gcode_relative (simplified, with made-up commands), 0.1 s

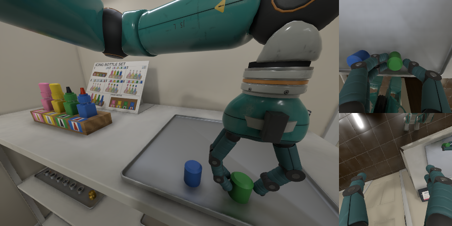R 398 -317 368, 1 0 -100, 0 100 0, 126, tips 0 -75 146, 12 74 147, -12 74 147. L 365 51 35, 0 -1 -100, 31 -95 1, 31, tips 0 25 145, 12 -23 147, -12 -23 147. Base. Head 39 20. Camera 180 58 207, 73 59 -34, 63 -78 0

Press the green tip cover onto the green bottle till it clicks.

T2 G91 G1 X0.0 Y0.0 Z0.0 A0.0 B0.0 C0.0 S22.4
T2 M100 (thumb) 0.0 1.1 0.0
T2 M100 (middle) 0.0 1.7 0.0
